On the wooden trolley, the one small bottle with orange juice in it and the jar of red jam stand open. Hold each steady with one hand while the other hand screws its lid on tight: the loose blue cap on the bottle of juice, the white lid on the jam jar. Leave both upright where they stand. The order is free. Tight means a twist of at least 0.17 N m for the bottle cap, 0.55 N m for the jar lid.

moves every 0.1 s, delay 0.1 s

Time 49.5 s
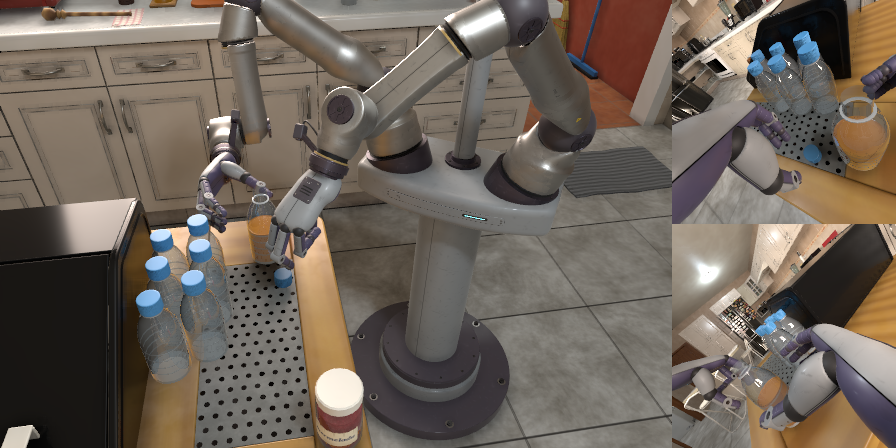C539 R452642446569516429429498430090t516498637i527605638m505605638r483605634 L478643416497600506561497579048t517481637i525416638m505417638r489469588

R500513502497500495500 L487500504
L495500502498501500500
hold
hold
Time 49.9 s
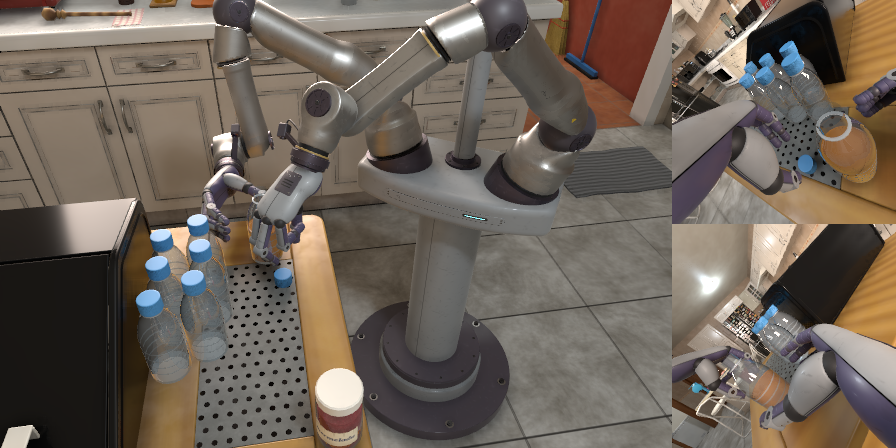C539 R452647447569509429428500430090t516498637i527605638m506605638r483605634 L473643417500600500562500578048t517481637i525416638m506417638r489469588

hold
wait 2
R500501499
hold
hold
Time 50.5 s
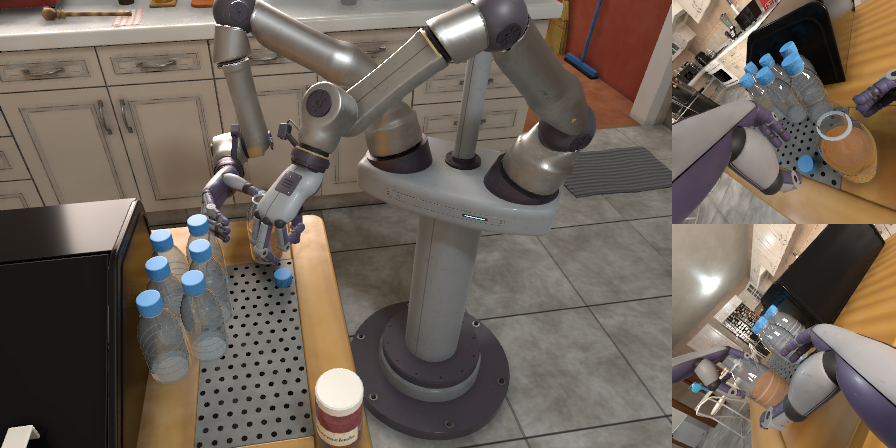C539 R452647446569509429428500430090t516498637i527605638m505605638r483605634 L473643417500600500562500578048t517481637i525416638m506417638r489469588

hold
R506500493 L498507499
R512500486 L496514499
R517500481 L496521499
R520500479 L496523500
